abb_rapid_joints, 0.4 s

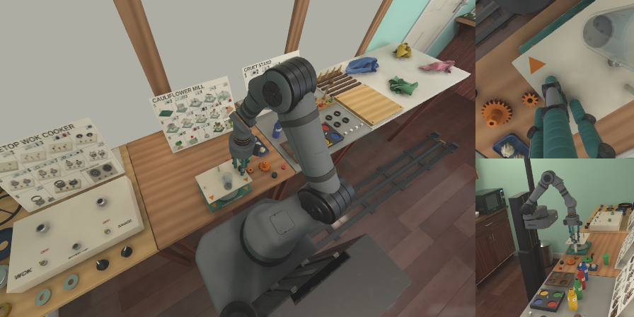R joints 94 -102 35 119 -7 31 172, 373 -111 117, 0 0 -100, -12 99 0, 40. Torso joints 871. Base. Head -31 55. Camera 0 132 834, 49 -29 -82, -52 -86 0
MoveAbsJ [94.4,-102.1,34.7,118.6,-7.4,30.9,172.3], vmax, fine, tool0;
g_MoveTo 40.3;
Set_torso [871.0];
Set_base [0.0,0.0,0.0];
Set_head [-31.1,55.3];

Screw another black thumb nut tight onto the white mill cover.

MoveAbsJ [94.7,-100.4,27.9,118.8,-9.5,38.6,155.2], vmax, fine, tool0;
g_MoveTo 48.3;
Set_base [0.0,-0.1,0.0];
Set_head [-31.1,55.4];
